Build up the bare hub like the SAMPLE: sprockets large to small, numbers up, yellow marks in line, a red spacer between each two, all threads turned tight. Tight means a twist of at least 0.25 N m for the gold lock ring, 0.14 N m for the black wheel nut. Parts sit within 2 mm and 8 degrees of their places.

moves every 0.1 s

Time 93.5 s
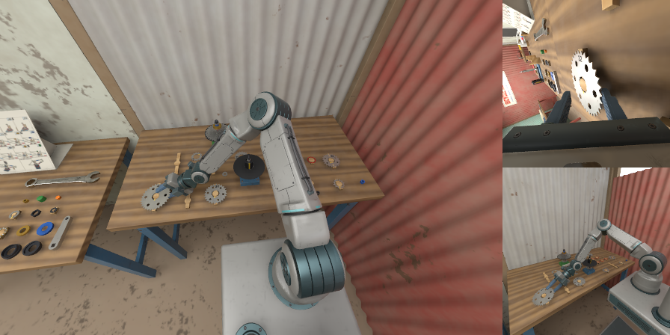C552 R405674348418557492557582504050e512576355 E493552

R498488500
R497487500
R496487500
R496490500
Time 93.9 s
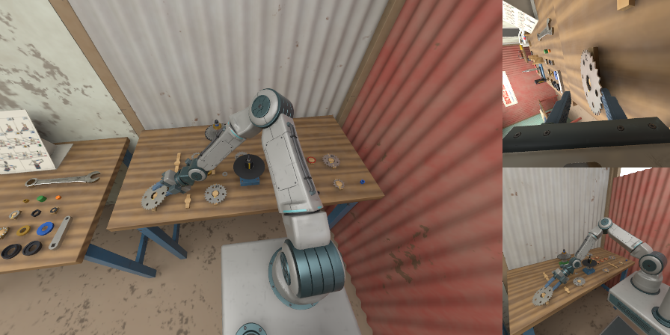C552 R403669348418557492557582504050e513574354 E493552

R497493500
hold
R499498500
hold
hold
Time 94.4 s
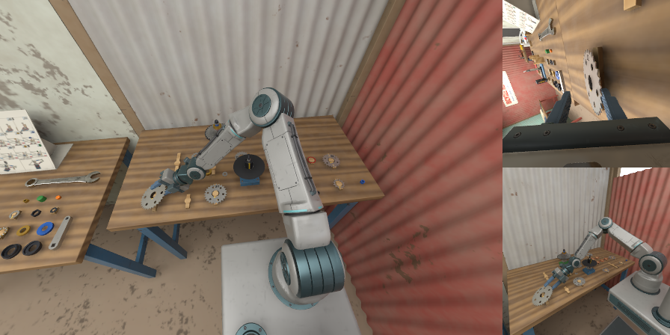C552 R403668348418557492557582504050e514573353 E493552

R501498500500500506500e502503502
R502497500500500512500
R503497500499500515500
R504498500499500515476
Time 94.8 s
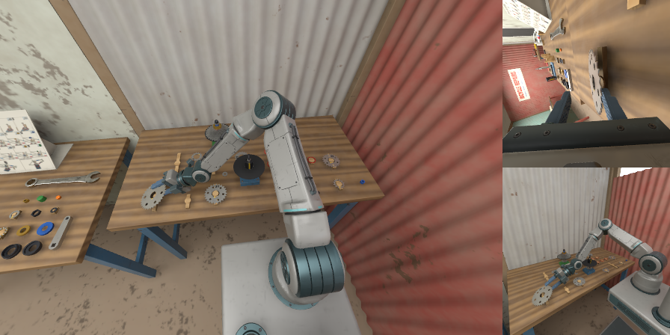C552 R403667348411546492545589504050e516577356 E493552

R504503501500500510500
R505509501500500504471
R505512500
R505513500
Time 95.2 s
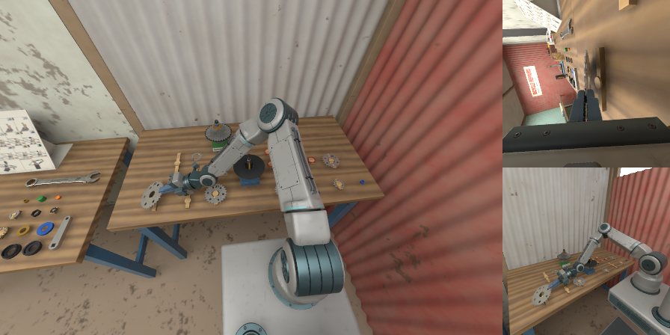C552 R405670348408537492537593504003e520584359 E493552

R503508500
hold
hold
R500500500500500500495
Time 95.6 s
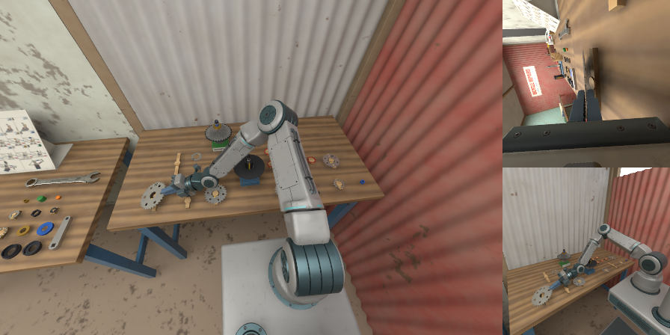C552 R406672348408538492537593504003e520586359 E493552

hold
R501493500
R501480500
R503465501500500501500
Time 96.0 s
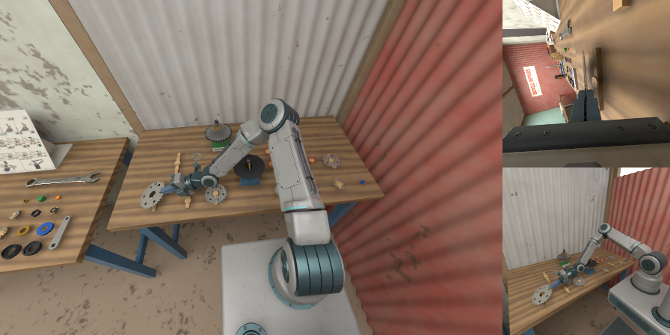C552 R406669348408538492537593504001e521583359 E493552

R507455502500499502500
R513450503500499503500
R520449505500499504500e537474490
R527452506499499504500
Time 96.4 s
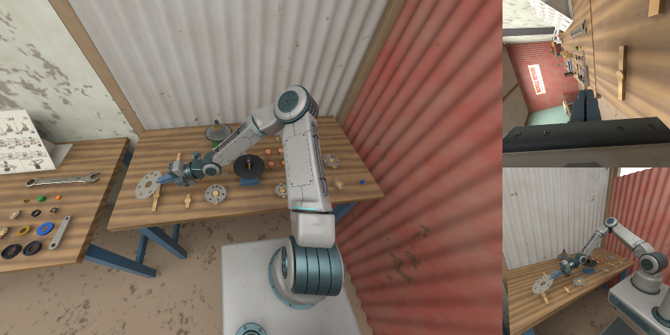C552 R411649349407535491535594504001e533572355 E493552

R532457508499499503500
R538462510500499503500
R541466511500499504500
R544471511
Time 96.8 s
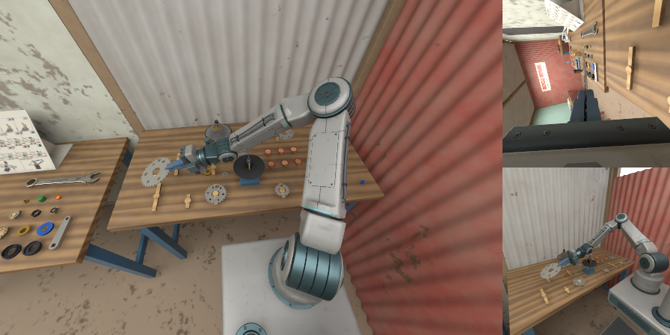C552 R426633353406531490531595504001e552564348 E493552

R546475511499499503500
R548479512500499504500
R550482512500499504500
R551486513499499503500
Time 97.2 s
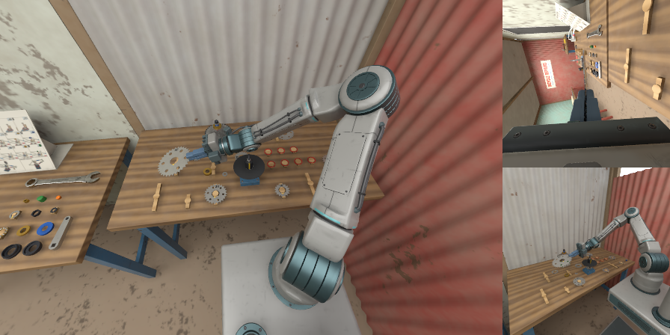C552 R445624357404527489527596504001e563552336 E493552

R551488513499499503500e522488477
R551491514500499503500e524494480
R552493515500499504500
R553496514
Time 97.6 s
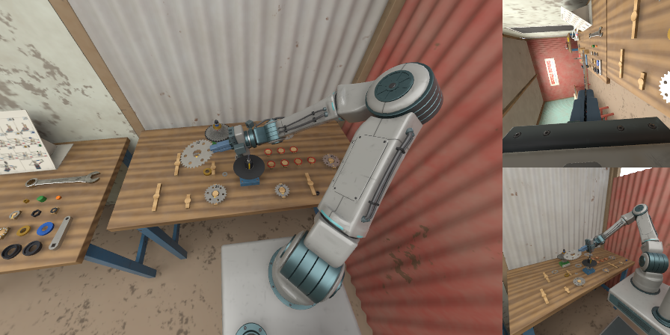C552 R467620363404524487524597503001e572548326 E493552

R552499514499499503500e521503488
R552502514500499504500
R553506515500500504500
R552510514500500504500e522514498
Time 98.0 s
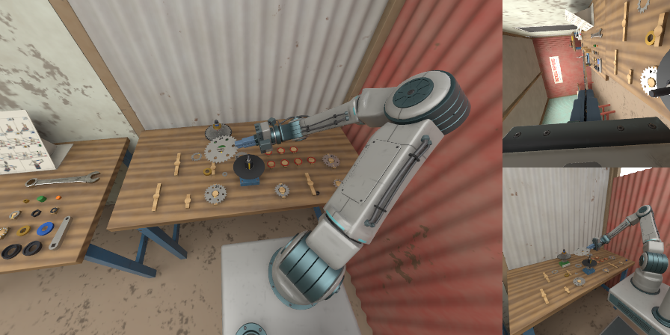C552 R488621368403520486520598503001e580550322 E493552

R550514513499499503500e523520501
R545521512499499503500
R538527511499500503500
R526531507500500503500
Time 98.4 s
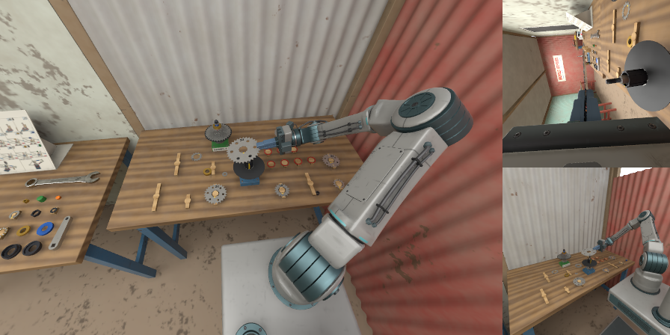C552 R507629373402516485516599502001e589559323 E493552

R514532504e514528512
R504528501500500501500
R500522500
R499514500
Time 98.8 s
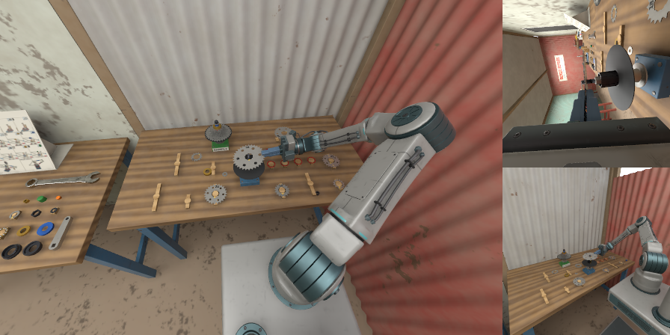C552 R511641374402514485514599502001e593568328 E493552

hold
hold
hold
hold
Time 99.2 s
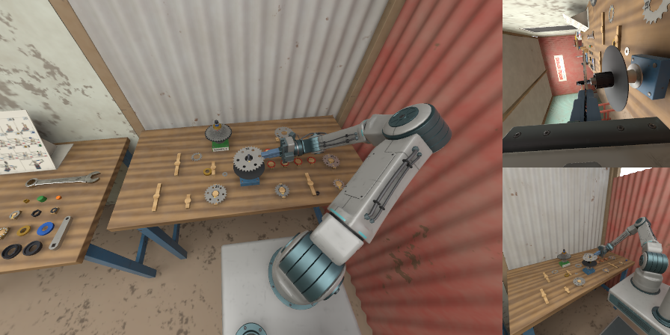C552 R511642374402514485514599502001e593569329 E493552

R499505500500499501500
R498510500
R498512501
R499509500
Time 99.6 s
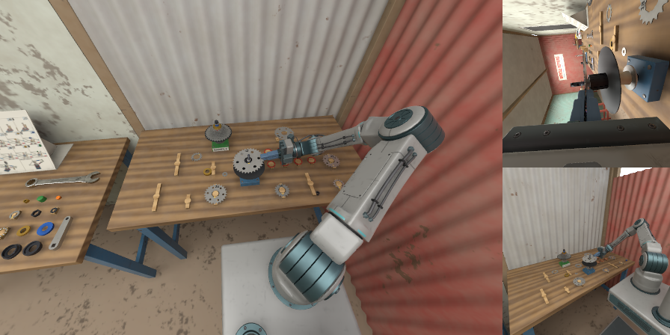C552 R510646374402514484514599502001e593572331 E493552

R500505500
R500502500
R502501500
R503501499e504503498
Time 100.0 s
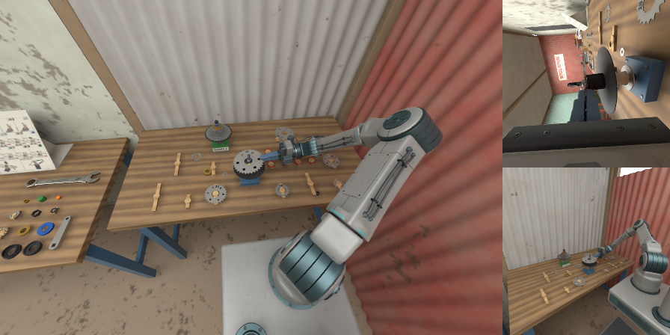C552 R510647374402513484513599502001e593573331 E493552

R505501499e504502497
R506501499e503501498
R506501499500499501500
R504501500
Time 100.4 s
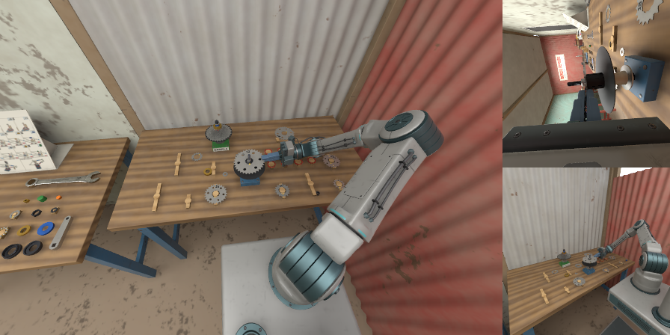C552 R511648374402512485512599502002e595575331 E493552

R504502501499499502500
R505502502499500502500
R505502503499500502500
R505501503500500502500
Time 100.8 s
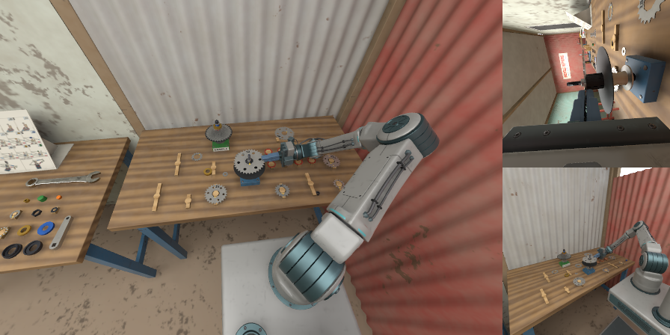C552 R511648375402509483509600501001e595577332 E493552

R505502503500500502500
R505502502500500502500
R505502500499502503500
R505503498499504503500
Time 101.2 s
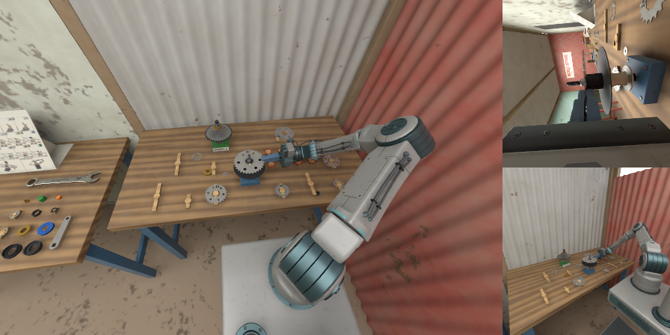C552 R511649374401505484505600500001e596580333 E493552

R504504499500503504500
R503505501500500505500
R502505501
R501504501499499501500
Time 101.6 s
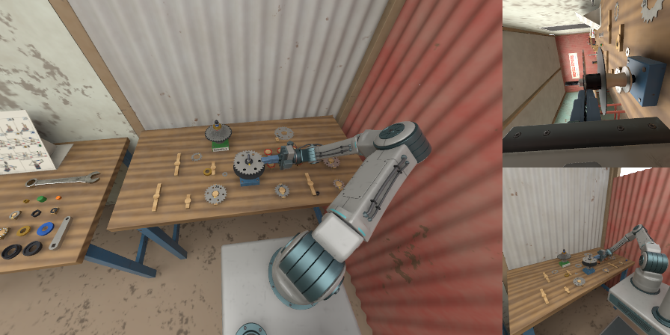C552 R511651374401499484499600500001e598585333 E493552

hold
R501500500500500500500
hold
hold
R501505500
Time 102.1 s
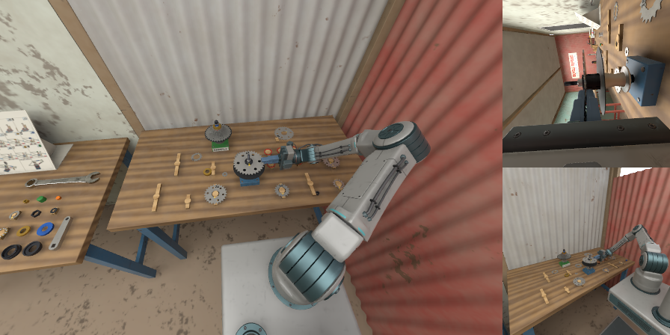C552 R511651374401500484500600500001e597585333 E493552

R500510500e502511502
R500509500
hold
hold
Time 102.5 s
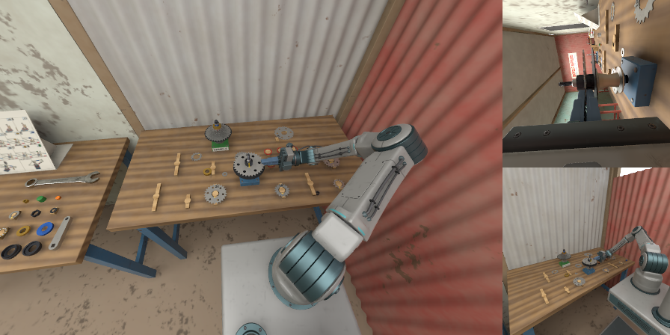C552 R511654374401500484500600500001e598587334 E493552

R500500500500500500511
hold
hold
hold
R502500500
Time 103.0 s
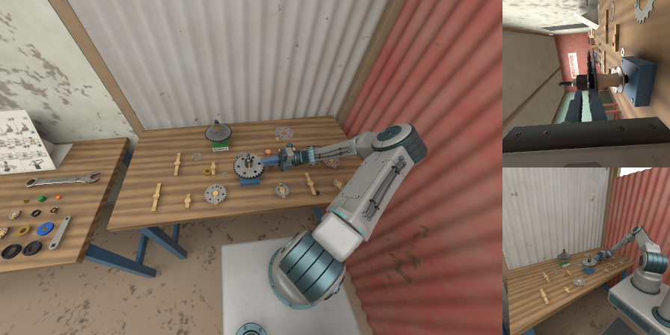C552 R511654374401500484500600500012e598587334 E493552

R511500502
R521498503
R522486504e505490491
R516472502500500500540e504480487
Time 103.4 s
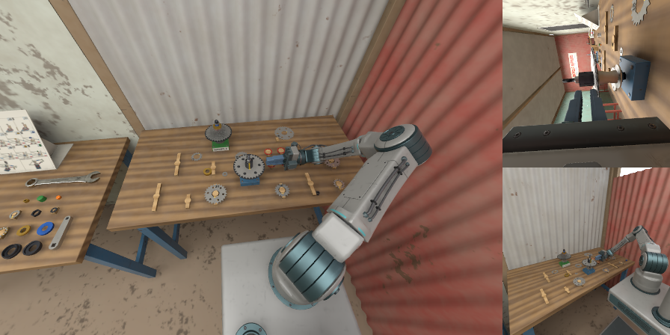C552 R517652375401499484500600500012e599586332 E493552

R507463501500500500540e500473487
R501461500500500500521e496471488
R498465499e495474489
R497471499e496480491
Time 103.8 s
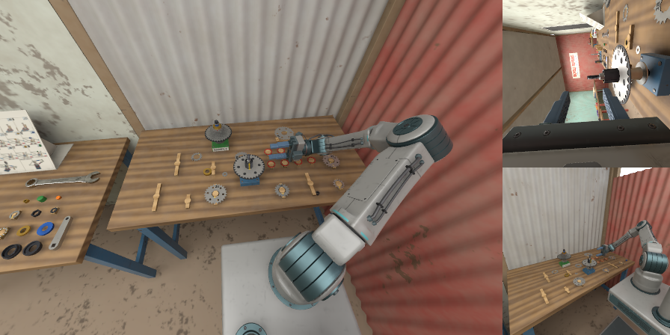C552 R519637375401500484500600500054e598574327 E493552

R498483499
hold
hold
hold
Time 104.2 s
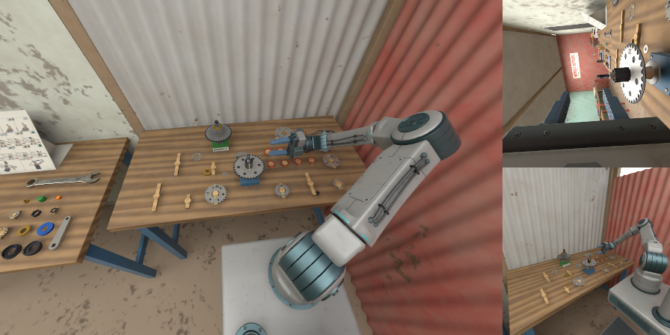C552 R518633375401500484500600500054e597571325 E493552

hold
R499500501
R498501504501502499500
R496502508501505497500e494492500
R494503512502508495500e490486500
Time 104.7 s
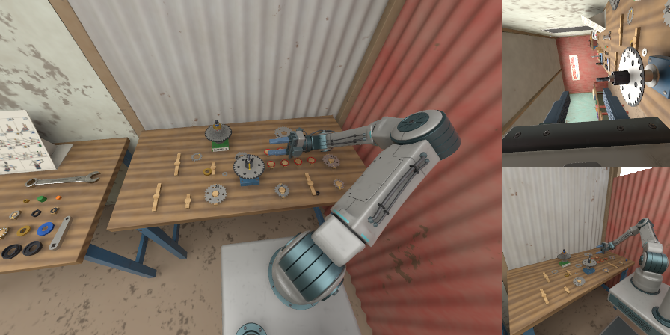C552 R518633377401502488501600501054e596570325 E493552

R492504516503511492500e487482499
R493507520503514490500e485479498
R495509524504516488500e482476498
R498512526504518485500e478472497
